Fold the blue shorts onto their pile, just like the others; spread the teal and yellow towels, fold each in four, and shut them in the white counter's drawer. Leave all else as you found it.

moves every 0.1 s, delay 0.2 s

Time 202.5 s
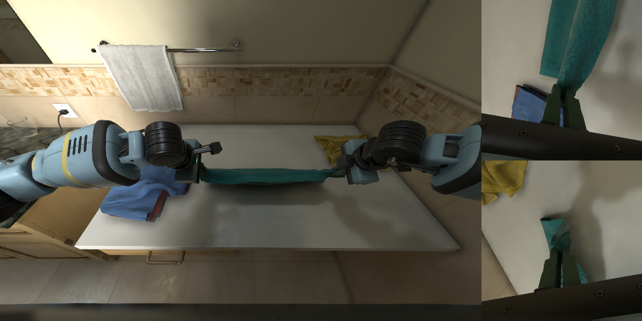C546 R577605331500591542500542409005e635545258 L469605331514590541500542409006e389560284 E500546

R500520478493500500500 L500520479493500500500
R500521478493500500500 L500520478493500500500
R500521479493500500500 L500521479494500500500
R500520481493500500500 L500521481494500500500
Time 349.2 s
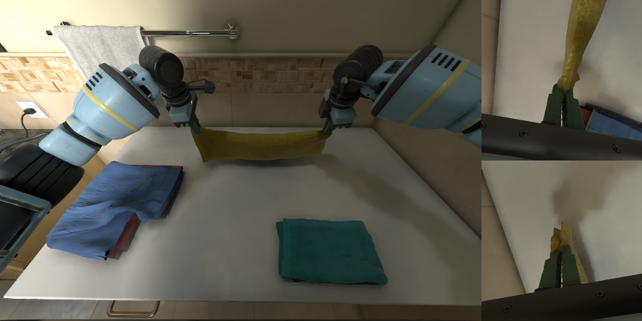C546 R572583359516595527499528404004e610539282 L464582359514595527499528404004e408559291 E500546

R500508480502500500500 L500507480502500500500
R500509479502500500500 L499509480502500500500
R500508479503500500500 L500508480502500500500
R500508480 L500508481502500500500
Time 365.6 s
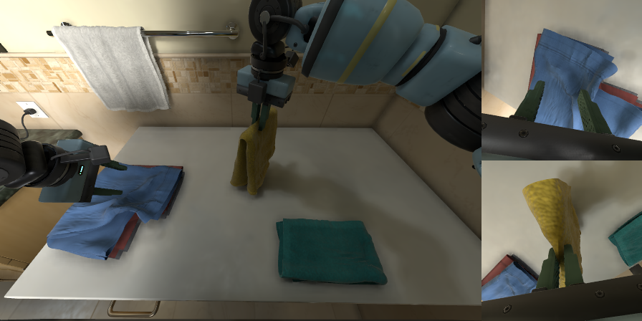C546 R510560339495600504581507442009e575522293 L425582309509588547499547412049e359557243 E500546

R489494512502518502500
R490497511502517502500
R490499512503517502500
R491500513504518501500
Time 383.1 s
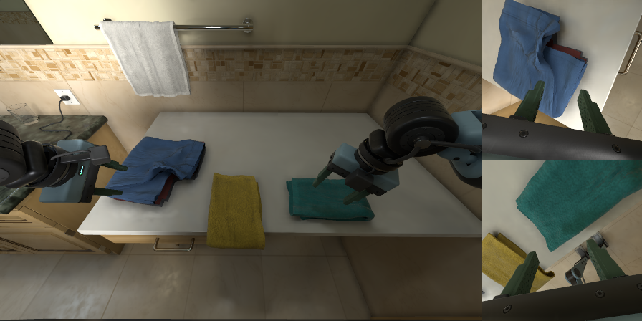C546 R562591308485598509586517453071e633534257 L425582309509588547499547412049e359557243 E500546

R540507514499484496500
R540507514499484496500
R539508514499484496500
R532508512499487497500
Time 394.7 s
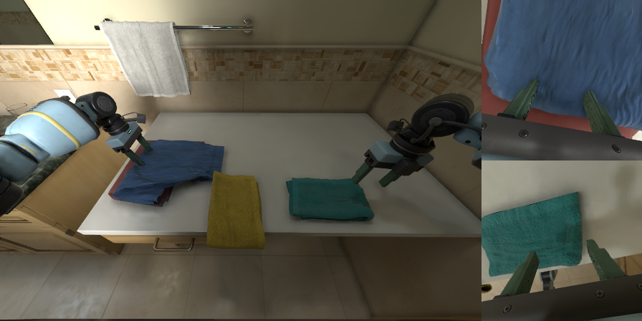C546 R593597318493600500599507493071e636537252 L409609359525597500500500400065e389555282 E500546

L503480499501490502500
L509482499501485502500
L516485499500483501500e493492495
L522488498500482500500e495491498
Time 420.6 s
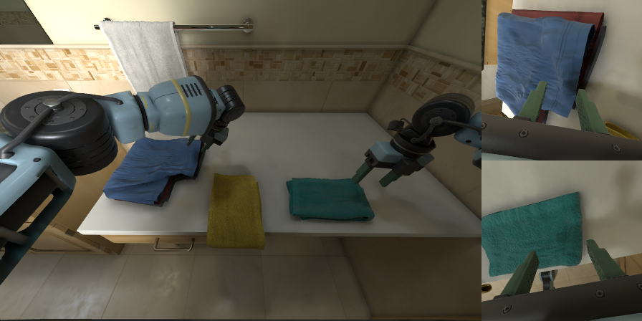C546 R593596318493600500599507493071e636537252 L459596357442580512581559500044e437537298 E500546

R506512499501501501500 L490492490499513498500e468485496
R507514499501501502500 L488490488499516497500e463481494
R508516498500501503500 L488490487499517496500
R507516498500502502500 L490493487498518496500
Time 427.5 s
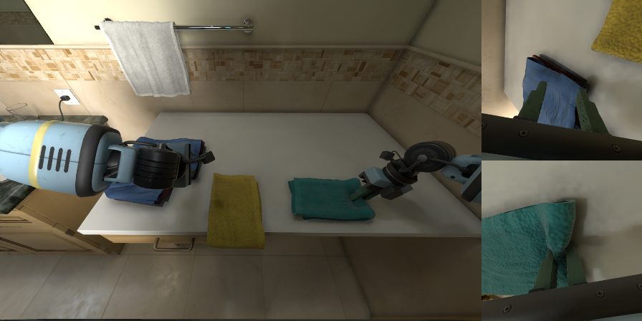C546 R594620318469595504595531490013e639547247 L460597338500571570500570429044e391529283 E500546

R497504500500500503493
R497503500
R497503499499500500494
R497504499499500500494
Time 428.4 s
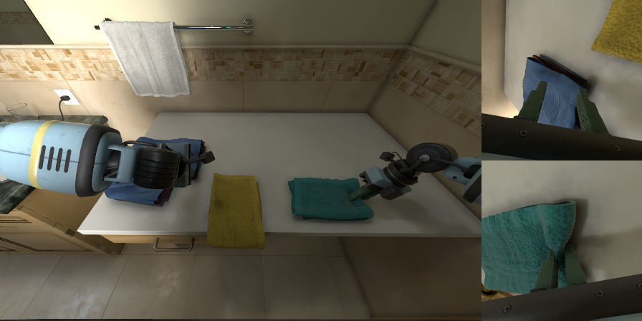C546 R593619318465594504593535490011e639547247 L460597338500571570500570429044e391529283 E500546

R499504499
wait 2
R499496500
R498491500499500499500
R495485499499500498500
R494477500499500497500
R494473500499500497500
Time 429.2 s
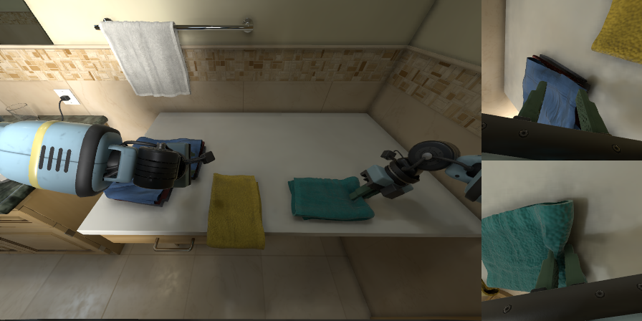C546 R592617318466594504593534490010e639546247 L460597338500571570500570429044e391529283 E500546

R493474500499500497500
R492475500500500497500
R491474500500501497500
R490475500499501496500
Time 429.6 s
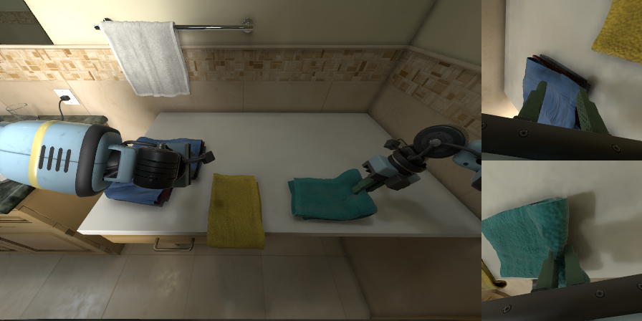C546 R589605318470596503595530489010e639543248 L460597338500571570500570429044e391529283 E500546

R489475500499501496500
R488476499499501496500e496487509
R487476499499501496500
R485477500499501496500
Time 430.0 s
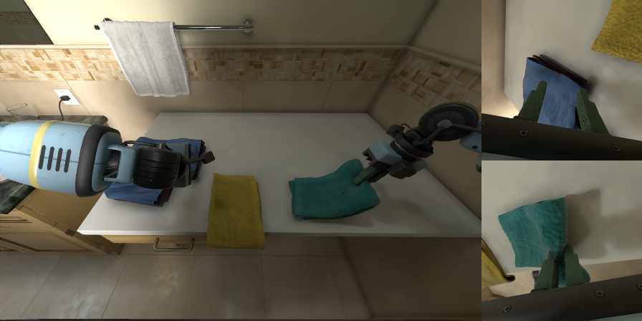C546 R585594318476597503596524488010e637539251 L460597338500571570500570429044e391529283 E500546

R485478500499501496500
R485478500500501496500
R485479499500502496500
R483480500499502496500
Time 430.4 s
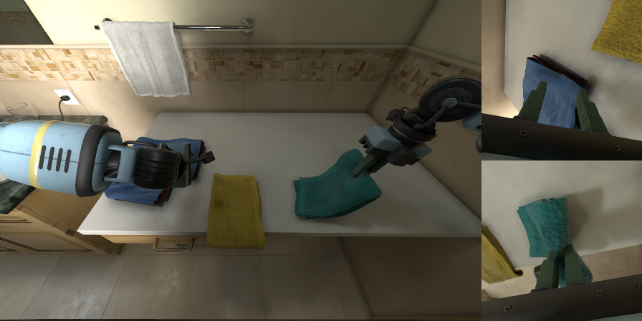C546 R578584318482598502597519486010e634535256 L460598338500571570500570429044e391529283 E500546

R482481500499503496500
R481481500499503496500
R480482499499503496500
R480482499499503496500e485484514
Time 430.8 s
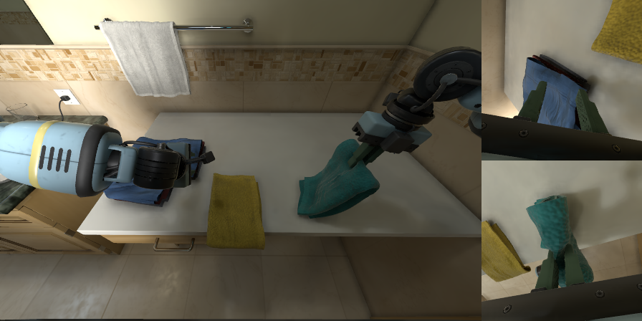C546 R571575318487599502598513482010e629530262 L460598338500571570500570429044e391529283 E500546

R480482500499503496500
R480483500499503496500
R480483499499504496500
R479483498499506496500
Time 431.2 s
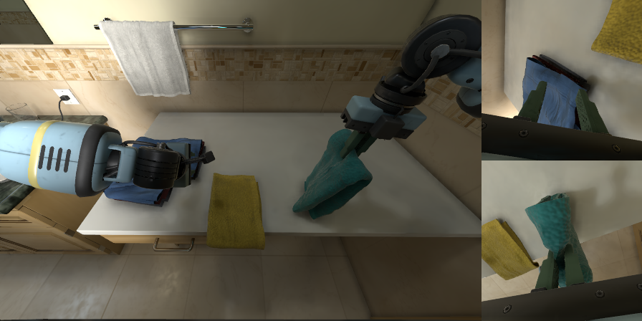C546 R562567318493600501597507478010e622523268 L460597338500571570500570429044e391529283 E500546

R480484497499508496500
R484487496499507497500
R489491496499505498500
R494495498500503499500
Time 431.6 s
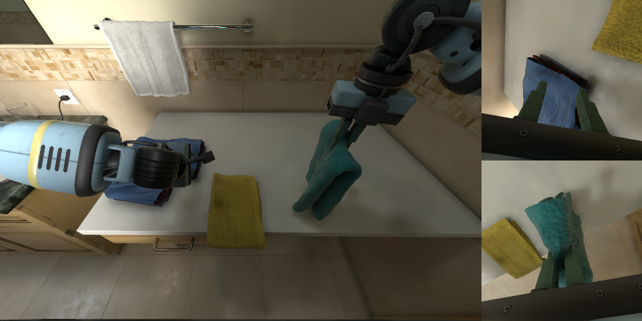C546 R553560317499600500595501469010e615518273 L460597338500571570500570429044e391529282 E500546

hold
hold
hold
hold
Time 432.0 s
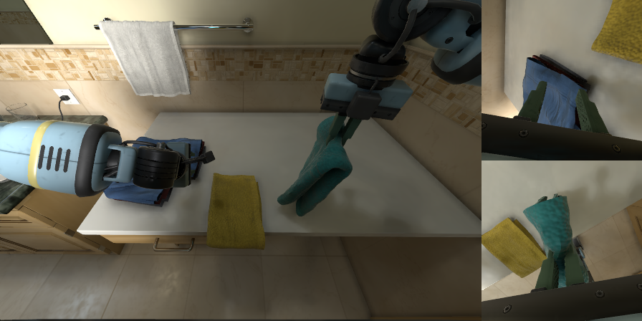C546 R550558316500600500594500466010e613517274 L460597338500571570500570429044e391529282 E500546

B496501500
B486505500
B473509500
B461513499
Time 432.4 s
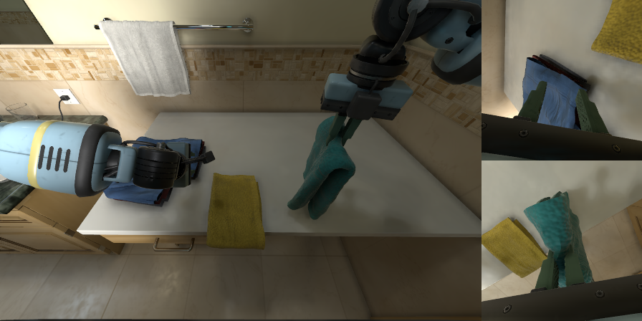C546 R550559316500600499594500466010e613517272 L460597337500571570500570429044e390529280 E500546

B452516499
B446519500
B443520500
B442520499
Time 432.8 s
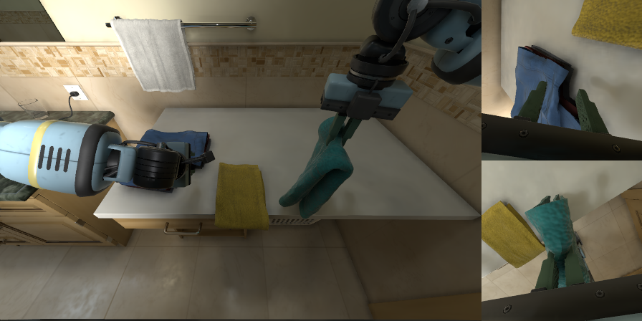C546 R551558316500600500594500466010e612517271 L460597338500571570500570429044e389529279 E500546

B444519499
B449517500
B457515500
B467511499
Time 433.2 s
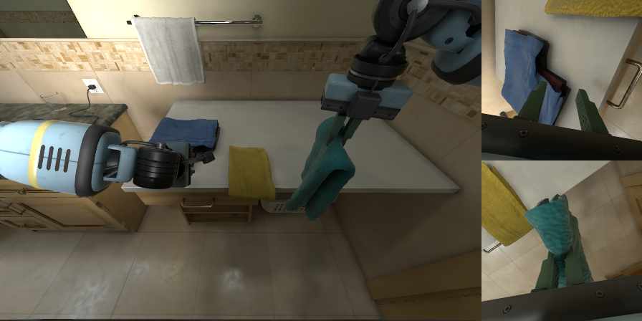C546 R551558316500600500594500466010e613517272 L460597338500571571500571429044e390529280 E500546

B479507499
B491503500
hold
hold
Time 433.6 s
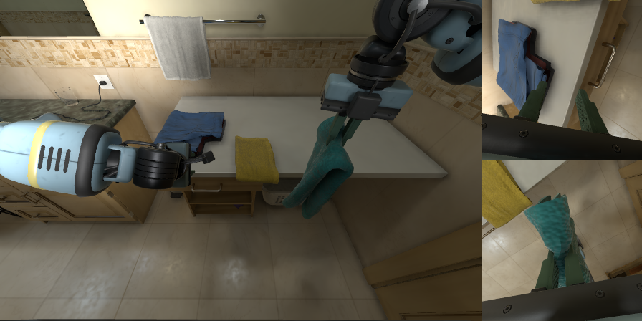C546 R551558316500600500594500466010e614517275 L460597338500571571500571429044e391529283 E500546

hold
R500499499
hold
hold
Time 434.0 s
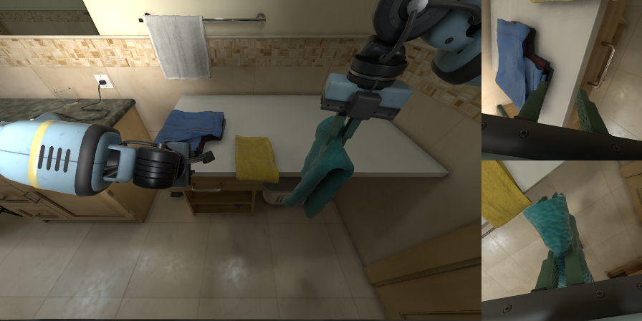C546 R551558316500600499594500466010e613517274 L460597338500571570500570429044e390529282 E500546

hold
hold
hold
hold
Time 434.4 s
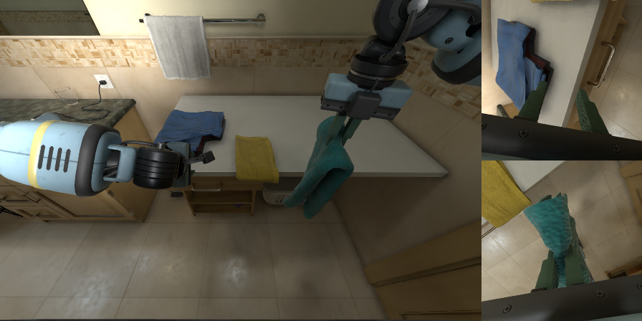C546 R551558316500600500594500466010e613517274 L460597338500571570500570429044e391529282 E500546

hold
hold
hold
hold
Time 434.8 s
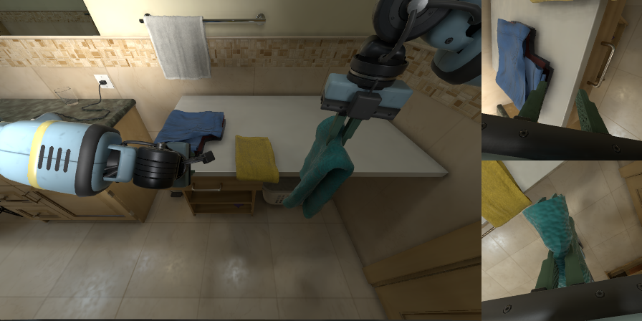C546 R551558316500600500594500466010e613517274 L460597338500571570500570429044e391529282 E500546

hold
hold
hold
hold
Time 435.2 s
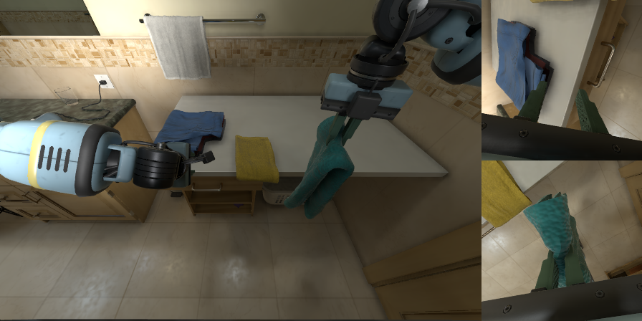C546 R551558316500600500594500466010e613517274 L460597338500571570500570429044e391529282 E500546

hold
hold
hold
hold
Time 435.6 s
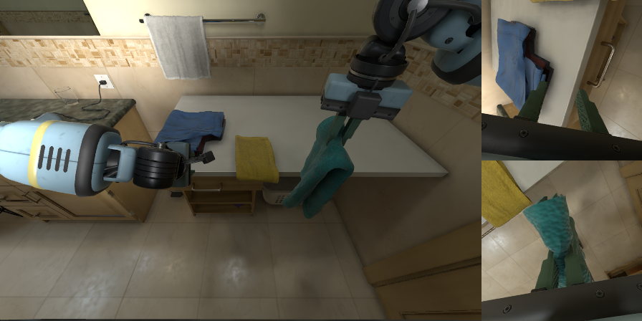C546 R551558316500600500594500466010e613517274 L460597338500571570500570429044e391529282 E500546

hold
hold
hold
hold
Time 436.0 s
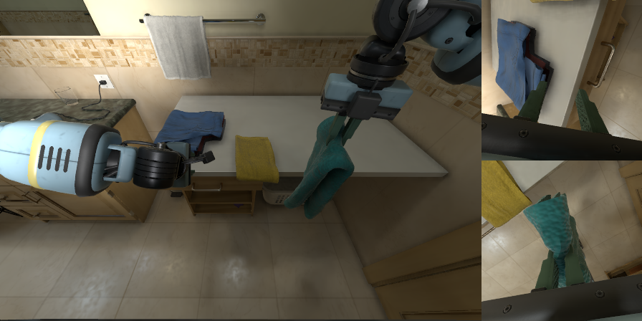C546 R551558316500600500594500466010e613517274 L460597338500571570500570429044e391529282 E500546

hold
hold
hold
hold
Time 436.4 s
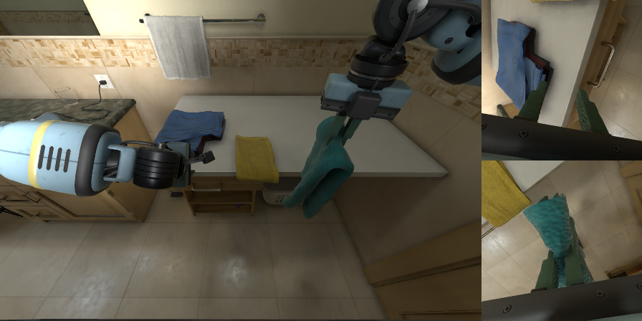C546 R551558316500600500594500466010e613517274 L460597338500571570500570429044e391529282 E500546

hold
hold
hold
hold
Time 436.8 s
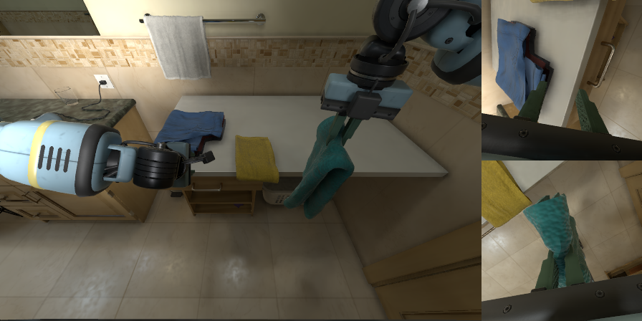C546 R551558316500600500594500466010e613517274 L460597338500571570500570429044e391529282 E500546

hold
hold
hold
hold
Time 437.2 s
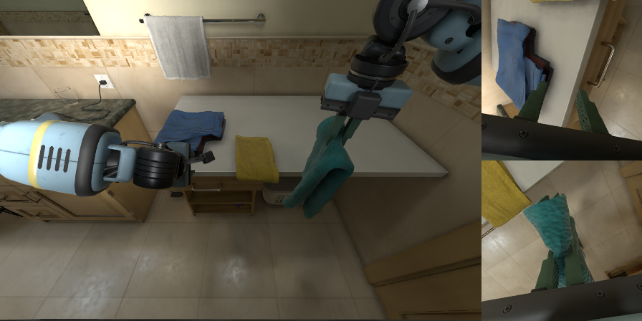C546 R551558316500600500594500466010e613517274 L460597338500571570500570429044e391529282 E500546

L501505496501500500489
L502512491502500500500
L503520488503500500500
L503524487503500500500
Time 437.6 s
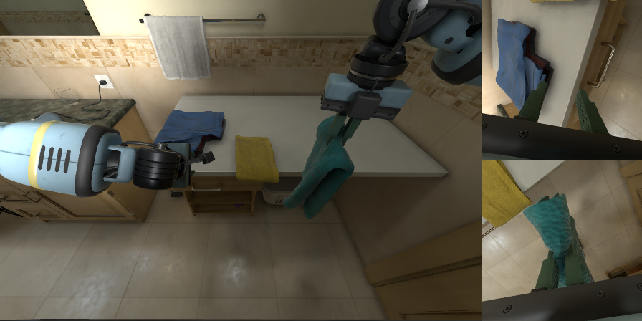C546 R551558316500600500594500466010e613517274 L460599337500570571500571430034e391531283 E500546

L503527487503500500500
L503527490504500500500e509519507
L503528493503500500500
L503527497503500500500
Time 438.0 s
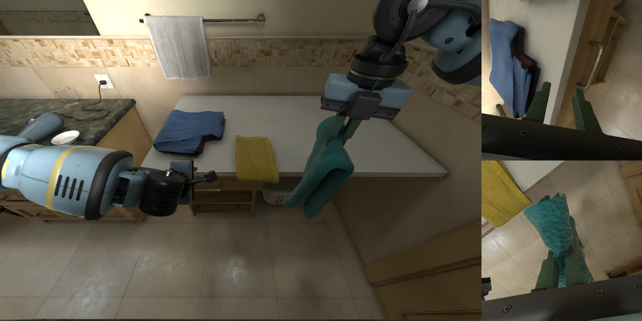C546 R551558316500600500594500466010e613517274 L461609331500567574500574433033e393540286 E500546

L502527500
L502528502
L502529504e508518503
L501529506e509516503
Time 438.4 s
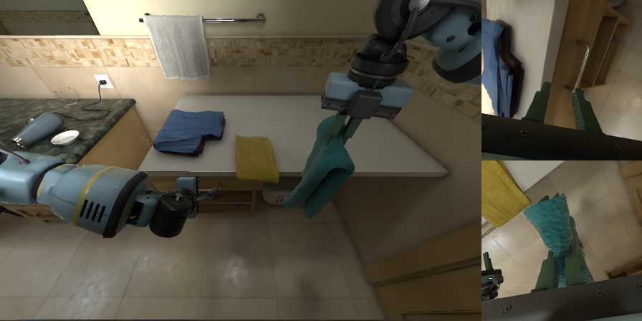C546 R551558316500600500594500466010e613517274 L463621330500564577500577436033e396549287 E500546

L501529508e510516503
L501528510e509517502
L501523510e505520499
L501516508e500520496
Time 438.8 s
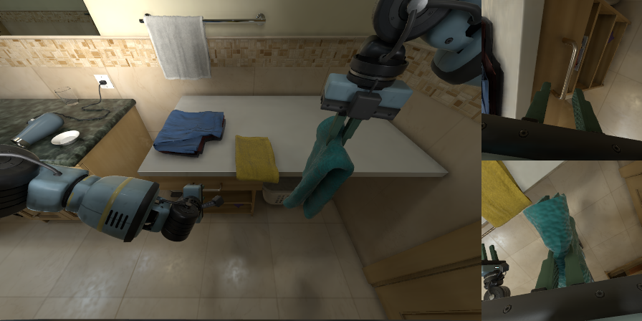C546 R551558316500600500594500466010e613517274 L463634333500564577500577436033e400556289 E500546

L499508504e498513496
hold
L500500500
hold
